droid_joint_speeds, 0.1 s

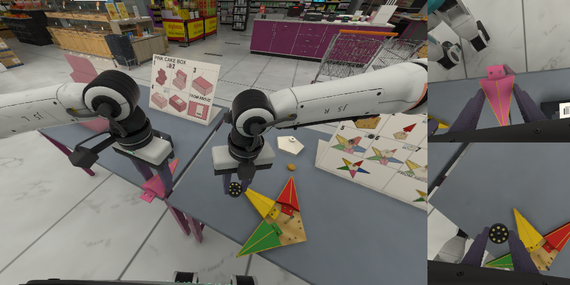R joints 106 23 -104 116 -80 77 -100, 350 -50 102, 0 0 -100, 18 -98 0, 42. L joints 90 47 -82 126 -85 97 58, 347 168 128, -1 1 -100, 37 93 0, 62. Torso joints 325. Base. Camera 151 4 495, 70 3 -72, 4 -100 0

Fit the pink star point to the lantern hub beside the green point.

[0.00, -0.01, 0.00, -0.01, 0.00, 0.00, 0.00, 0.78, -0.15, -0.18, -0.14, -0.09, -0.24, -0.13, -0.06, 0.56, 0.000, 0.000, 0.000, 0.00]
